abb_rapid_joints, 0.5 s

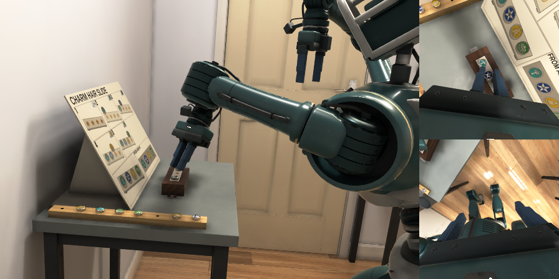R joints 146 34 -93 108 143 -101 79, 270 -101 1127, 0 0 -100, 0 -100 0, 110. L joints 105 11 -112 77 -90 102 144, 525 137 867, 6 53 -85, 99 -12 0, 18. Torso joints 264. Base. Camera -107 899 1178, 56 -80 -23, -81 -58 7
T_ROB_R: MoveAbsJ [145.8,33.6,-92.8,108.0,143.4,-101.3,78.8], vmax, fine, tool0;
T_ROB_R: g_MoveTo 110.0;
T_ROB_L: MoveAbsJ [104.8,11.4,-111.6,76.6,-89.9,101.8,143.7], vmax, fine, tool0;
T_ROB_L: g_MoveTo 18.3;
Set_torso [263.6];
Set_base [0.0,0.0,0.0];

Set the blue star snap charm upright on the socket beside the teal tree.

T_ROB_L: MoveAbsJ [103.7,12.2,-112.4,77.2,-91.0,100.5,143.9], vmax, fine, tool0;
T_ROB_L: g_MoveTo 0.0;
Set_base [0.2,0.0,0.0];
